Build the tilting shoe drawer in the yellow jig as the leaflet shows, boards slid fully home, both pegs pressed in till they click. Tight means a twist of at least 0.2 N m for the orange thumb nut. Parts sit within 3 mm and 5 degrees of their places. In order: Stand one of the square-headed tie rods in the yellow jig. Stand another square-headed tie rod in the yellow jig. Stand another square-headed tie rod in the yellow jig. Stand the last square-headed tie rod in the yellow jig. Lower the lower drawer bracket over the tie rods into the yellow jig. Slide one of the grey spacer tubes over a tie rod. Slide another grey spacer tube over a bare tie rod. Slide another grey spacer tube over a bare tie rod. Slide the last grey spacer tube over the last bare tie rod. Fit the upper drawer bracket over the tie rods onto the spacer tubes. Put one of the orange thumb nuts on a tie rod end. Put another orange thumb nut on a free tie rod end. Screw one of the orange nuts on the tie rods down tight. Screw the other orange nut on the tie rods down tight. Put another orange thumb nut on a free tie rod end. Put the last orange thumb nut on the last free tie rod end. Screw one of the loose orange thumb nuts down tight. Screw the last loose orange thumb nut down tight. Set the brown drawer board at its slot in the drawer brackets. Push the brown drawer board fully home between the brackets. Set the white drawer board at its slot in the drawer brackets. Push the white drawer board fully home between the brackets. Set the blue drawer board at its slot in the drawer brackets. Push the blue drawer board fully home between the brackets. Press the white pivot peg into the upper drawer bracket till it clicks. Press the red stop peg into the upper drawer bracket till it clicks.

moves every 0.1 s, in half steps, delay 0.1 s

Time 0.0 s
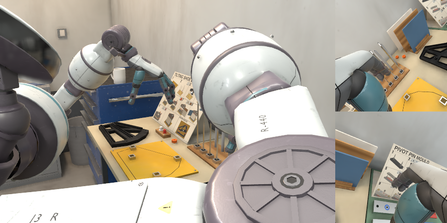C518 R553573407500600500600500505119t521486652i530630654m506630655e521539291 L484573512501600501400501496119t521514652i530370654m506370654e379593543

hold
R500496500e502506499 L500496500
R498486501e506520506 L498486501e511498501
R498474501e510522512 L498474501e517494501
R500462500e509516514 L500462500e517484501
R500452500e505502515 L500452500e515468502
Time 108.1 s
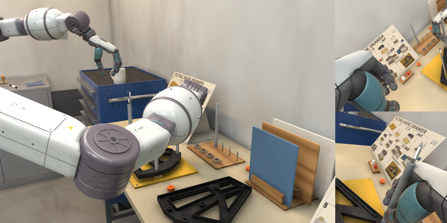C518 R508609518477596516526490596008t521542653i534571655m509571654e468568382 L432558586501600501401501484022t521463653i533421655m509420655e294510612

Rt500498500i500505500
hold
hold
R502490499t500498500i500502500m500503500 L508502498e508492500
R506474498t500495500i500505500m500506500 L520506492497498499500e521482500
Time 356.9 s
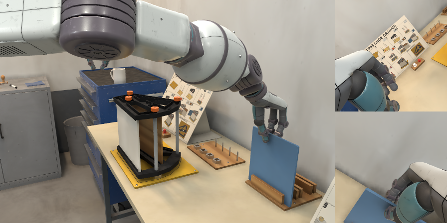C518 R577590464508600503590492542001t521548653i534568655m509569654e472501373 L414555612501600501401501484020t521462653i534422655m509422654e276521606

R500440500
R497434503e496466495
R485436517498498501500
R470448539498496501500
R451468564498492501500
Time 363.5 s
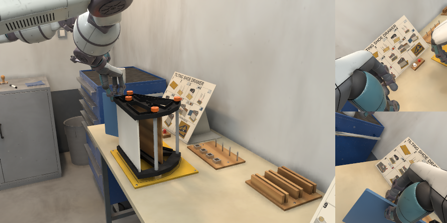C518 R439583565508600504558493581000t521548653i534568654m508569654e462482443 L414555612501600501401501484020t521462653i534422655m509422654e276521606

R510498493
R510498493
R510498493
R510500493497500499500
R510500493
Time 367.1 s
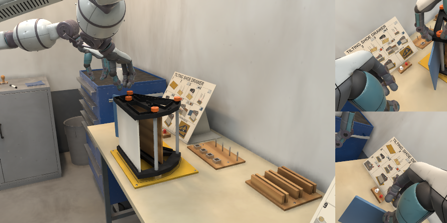C518 R453565550509600502560493580020t521538653i533578654m509578654e464470426 L417568593502599489402500482020t521462653i534422655m509422654e277526606

R542466399499506503500e507476395 L538588440468494499500
R542466399499506503500e503478390 L542588453464492499500
R541474397499506504500e499482389 L543594463462492499500
R541478397499506504500e496490388 L543592470461492497500
R542480394499508503500e491492392 L543584476463492497500
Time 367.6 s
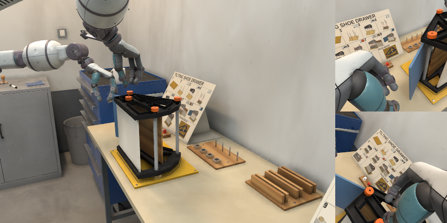C518 R463557525507600502564494577020t521538653i533578654m509578654e466464399 L428589579504592461403494477020t521462653i534422655m509422654e285546603

R542492393497508503500e489498392 L539584477466492498500
R542496393497506503500e487508391 L538568480472494498500
R542500394499506503500e482510390 L534552481479496498500
R544504394499506503500e479514391 L533532479487498500500
R542502394499506503500e473514395 L538512475496498499500
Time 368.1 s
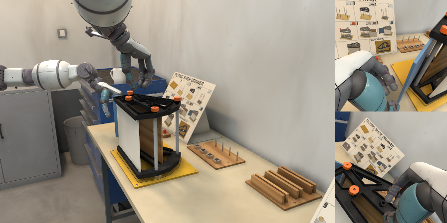C518 R474555499505600501568496573020t521538653i533578654m509578654e463465371 L437606572508579439404490475020t521462653i534422655m509422654e292565597

R542508393499506503500e472526398 L543504470
R542508393499506503500e467528395 L549502464
R544504394499506503500e463528401 L562500457
R543506396499506503500e462544399 L570502451
R541506397499506503500e462564399 L572500450
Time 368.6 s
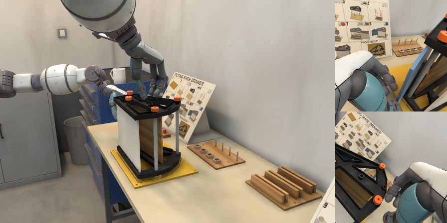C518 R485556472503600500572498569020t521538653i533578654m509578654e456471344 L450607564508578438404489474020t521463653i534422655m509422654e304572594

R542508394499506503500e456558405 L565500452
R542506394499506503500e450542413 L553498462
R537506403499506503500e452534427 L539502471
R531504417e459534442 L528500481
R527498433498504501500e466534452 L523494486
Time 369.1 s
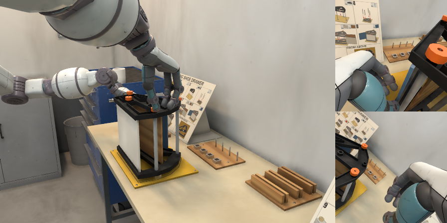C518 R495558447501600500575499566020t521538653i533578654m509578654e445484321 L464607554508578438404489474020t521463653i534422655m509422654e320579590

R522506449e478538465 L517504486
R516504464 L515504489
R509500481 L511498495
R502500493500502500500
hold
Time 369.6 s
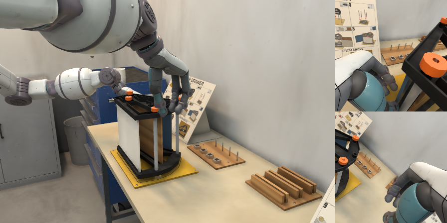C518 R500558437501600499576500565020t521538653i533578654m509578654e439491312 L468607552508579439404490474021t519464653i534422655m509422654e324580588

Lt503498500
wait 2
Lt504498500
R501502497 Lt504497500
hold
Lt504497500
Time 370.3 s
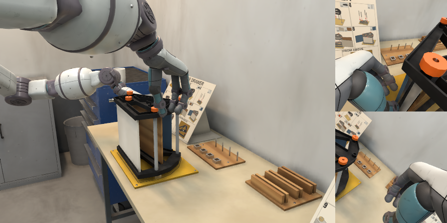C518 R499558437501600499577500564020t521538653i533578654m509578654e439491312 L467607552508579439404490474021t520463653i534422655m509422654e324580588

Lt504497500
Lt505497500
hold
L495500504
L481500512t505497500
L469500527502502499500t504500500i500497500m500497500
L462500545506506498500t501503500
L478502557511512496500t497504500
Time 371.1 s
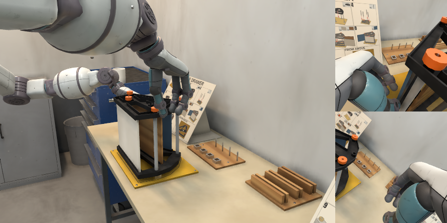C518 R500559436501600499577500564020t521538653i533578654m509578654e439491312 L464607554508579439404490475019t525460654i534421655m509421654e321579589

L509504562519520494500t497503500
L536504560524526490500t497502500
L548506560529528491500
L548506558531528490500
L546502559531528490500
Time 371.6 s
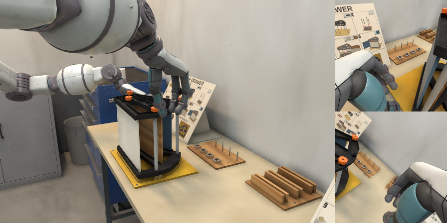C518 R500559437501600499577500564020t521538653i533578654m509578654e439491312 L466608570503588452400499491025t522465654i534419655m509419654e325575592

R498498501 L541502558530526489500
L541504558530526489500
L543506558530526489500
L546506559531528490500
L543506558529528491500
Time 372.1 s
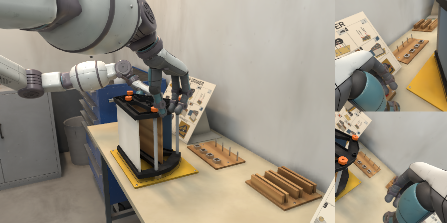C518 R499558437501600499577500564020t521538653i533578654m509578654e439491312 L477610586503597475401507515026t521465654i534419655m509419654e339572591

L543506558529526491500e551474496
L535518550524522490500
L524540536519516494500
L512554519511508496500
L506546506
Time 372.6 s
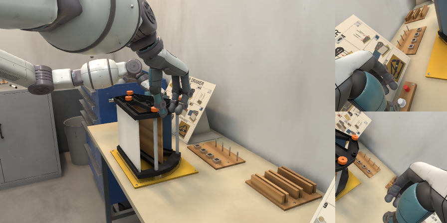C518 R500559437501600499577500564020t521538653i533578654m509578654e439491312 L486614600506600496407507537026t521465654i534419655m509419654e351568589

L501530502
hold
hold
hold
hold
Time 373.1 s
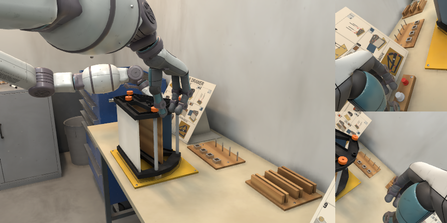C518 R499558437501600499577500564020t521538653i533578654m509578654e439491312 L487621600507600498408507538026t521465654i534419655m509419654e352570587

L506510494t500499500i500501500m500501500
L513516488
L514522485m500501500
L511520488
L506522494
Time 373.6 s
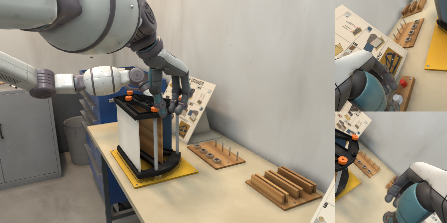C518 R500559437501600499577500564020t521538653i533578654m509578654e439491312 L490624598507600498408507538024t521464654i534420655m509420654e354571586

L503524497
L502522499
L502520499
hold
hold
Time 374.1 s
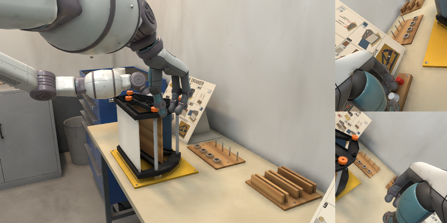C518 R499559437501600499577500564020t521538653i533578654m509578654e439491312 L490630598507600498408507538024t521464654i534420655m509420654e355573584

L500500500
Lt500496500i500505500m500503500
Lt500494500i500507500m500505500
Lt500494500i500507500m500505500
L500500500t500494499i500507499m500505500
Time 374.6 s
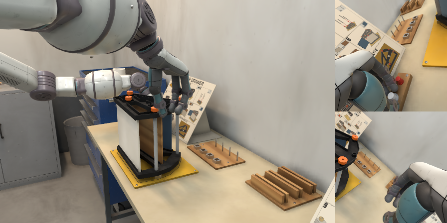C518 R499559437501600499577500564020t521538653i533578654m509578654e439491312 L490630598507600498408507538015t522460654i534425655m509423654e355573584

Lt500494499i500507499m500505500
Lt500495500i500506500m500505500
Lt500501500i500501500m500501500
Lt500497499i499501499m500501499
Lt501493497i499502498m500503498
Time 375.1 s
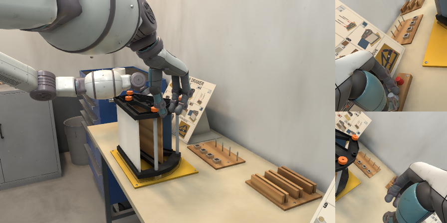C518 R499559437501600499577500564020t521538653i533578654m509578654e439491312 L490630598507600498408507538007t521457654i534431655m509428655e355573584

Lt501492497
Lt501492498i499504499m500504499
Lt500493498
Lm500504498
hold
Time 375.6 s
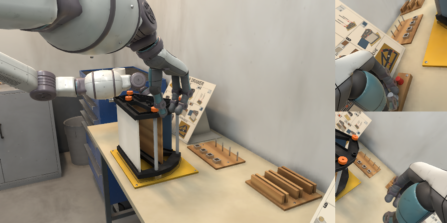C518 R500559437501600499577500564020t521538653i533578654m509578654e439491312 L490630598507600498408507538005t522455653i534431655m509428655e355573584

hold
L500484500
L499468498
L501454496
L500454487
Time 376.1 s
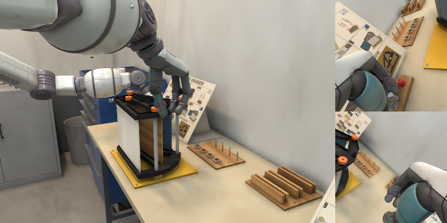C518 R500558437501600499577500564020t521538653i533578654m509578654e439491312 L490626597507600498408507538005t522455653i534431655m509428654e355572585

L497448471500496500500
L496442453500494500500
L494432435498490501500e478486517
L495424424498490501500
L494418420500488500500
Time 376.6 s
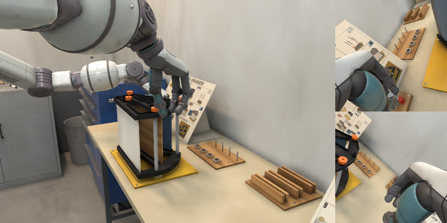C518 R500559437501600499577500564020t521538653i533578654m509578654e439491312 L490611587507600498406507533005t522455653i534431655m509428654e351570588

L493420418500490500500
L495420418498490501500
L495416418498488501500
L493418418498488501500
L493416418500488500500
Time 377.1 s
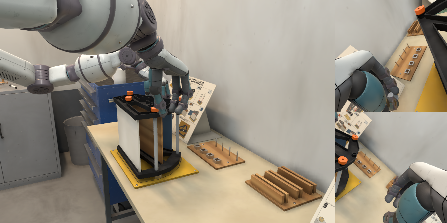C518 R500559437501600499577500564020t521538653i533578654m509578654e439491312 L488590566508600499403508523005t522455653i534431655m509428654e350567590

L493418418500490500500
L495418416501490502500
L495418418499490503500
L495418418498488501500
L493426412500486500500
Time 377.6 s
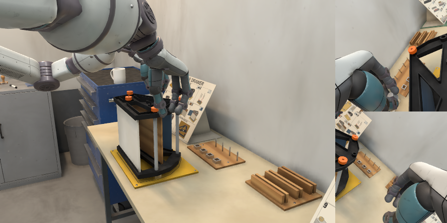C518 R500559437501600499577500564020t521538653i533578654m509578654e439491312 L487569546508600499401508514005t522455653i534431655m509428654e358563589

L492436406500482500500
L490454396501478502500
L489474392501476502500
L489490399500474500500
L490502413500476500500
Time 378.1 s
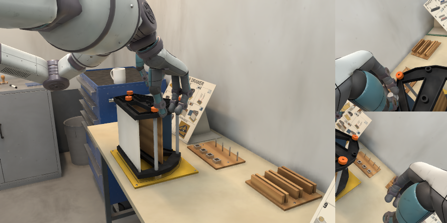C518 R499559437501600499577500564020t521538653i533578654m509578654e439491312 L485557521508600500400508496005t522455653i534431655m509428654e372561582

L491516438500482500500
L493528458501488502500e517512480
L496536480
L500532492
L500520500
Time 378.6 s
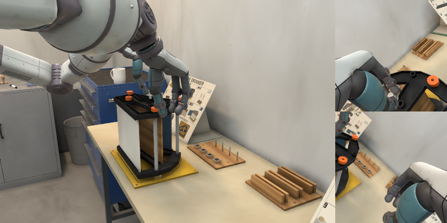C518 R500559437501600499577500564020t521538653i533578654m509578654e439491312 L483563509507600501402508484005t522455653i534431655m509428654e379564574

L500508500
hold
hold
L500502500
L499504498
L499508498
